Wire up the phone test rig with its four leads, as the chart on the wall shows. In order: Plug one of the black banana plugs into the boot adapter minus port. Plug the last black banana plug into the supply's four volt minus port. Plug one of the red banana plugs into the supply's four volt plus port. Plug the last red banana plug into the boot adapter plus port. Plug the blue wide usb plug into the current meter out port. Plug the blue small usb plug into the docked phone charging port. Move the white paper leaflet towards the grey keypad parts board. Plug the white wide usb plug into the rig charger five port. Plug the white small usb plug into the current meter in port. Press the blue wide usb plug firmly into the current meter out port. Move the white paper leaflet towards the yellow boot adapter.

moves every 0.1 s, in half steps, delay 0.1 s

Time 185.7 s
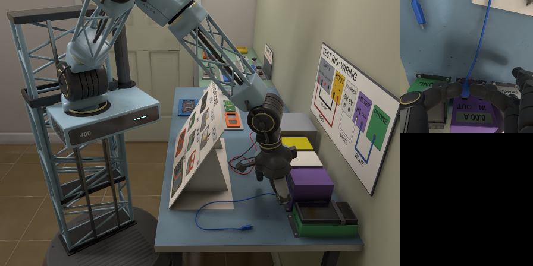C530 R557661439524597506490496599010t500481657i530596676m500514659r470598675e459514455

R504500500
R504502498
hold
R502500500
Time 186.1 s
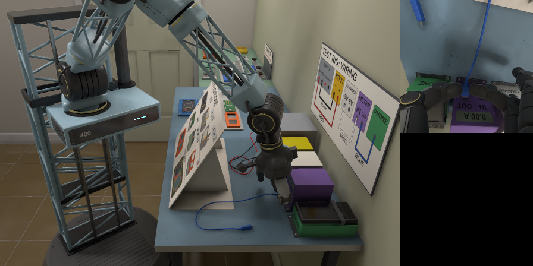C530 R558661439525597506490496599010t500481657i530596676m500515659r470598675e459514455

R502498500
R502500498
R502500498498498500500
R502500498
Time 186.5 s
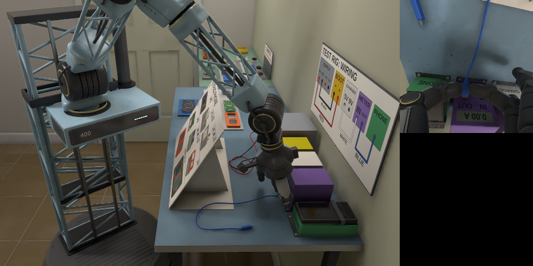C530 R558661439525597506490496599010t500481657i530596676m500514659r470598675e459514455

R502498500500496498500
R504500500
R504498498500496500500
hold
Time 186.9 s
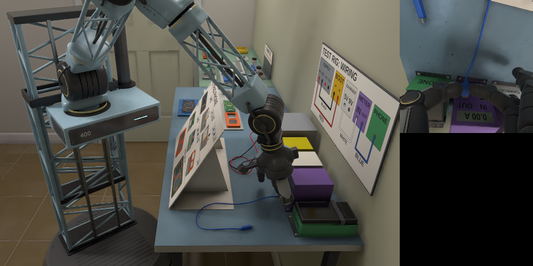C530 R559661438526596507488497599010t500481657i530596676m500514660r470598675e459515454

R506498501
hold
hold
R502498500497500508500
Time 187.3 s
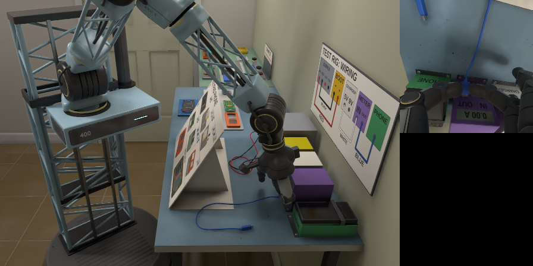C530 R559661439525597506487497599010t500481657i530596676m500514660r470598675e459515454

R502494500492500517500t500509495i500499501m500488495
R504494502489500521500
R504492502490500519500
R504496500492500513500
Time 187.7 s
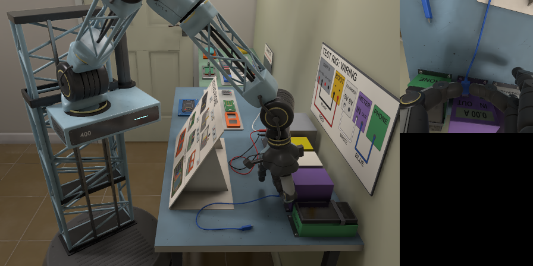C530 R560660439515599502487500599009t500482657i530595676m500514661r470598675e464515459

hold
hold
R502502500500500500500t500507496m500486492
hold
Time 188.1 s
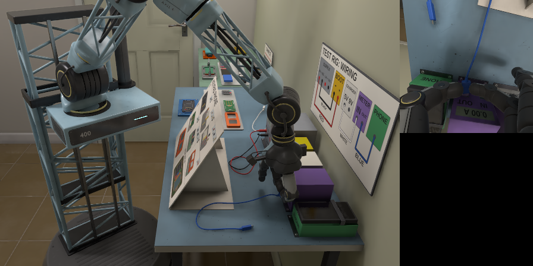C530 R560660438511599500486502599009t500483657i530595677m500515662r470599675e467515462

hold
hold
R502500500508500503500
R500500498516498504500
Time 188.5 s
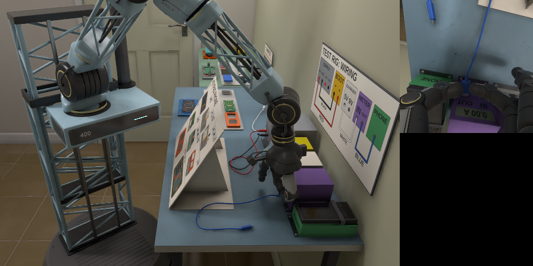C530 R560660438511599500486502599009t500483657i530595677m500515662r470599675e467515462

R501500494520498504500
R500500496520498502500
R502500496514498502500
R502502496508498501500
